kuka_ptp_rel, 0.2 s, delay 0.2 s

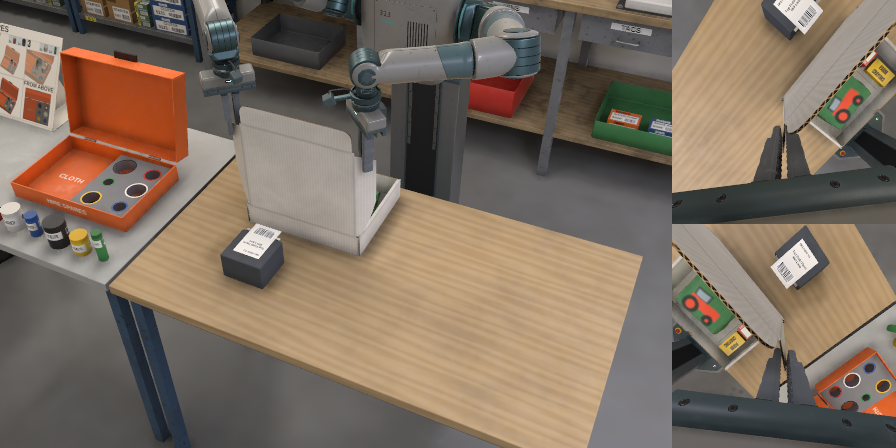R joints 124 35 -123 90 -62 80 2, 647 -249 1093, 0 -1 -100, 67 -74 0, 10. L joints 112 26 -102 87 -71 89 17, 648 122 1093, 0 0 -100, -67 -74 0, 7. Torso joints 693. Base. Camera 1958 737 2183, -66 -35 -66, -45 89 -3

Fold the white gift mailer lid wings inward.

R: PTP_REL {A1 0.05, A2 -0.02, A3 -0.27, A4 0.10, A5 0.42, A6 -0.44, A7 3.39}
R: GRIP(8.1)
L: PTP_REL {A1 0.39, A2 -0.22, A3 -0.65, A4 0.09, A5 0.40, A6 -0.47, A7 4.01}
L: GRIP(8.1)
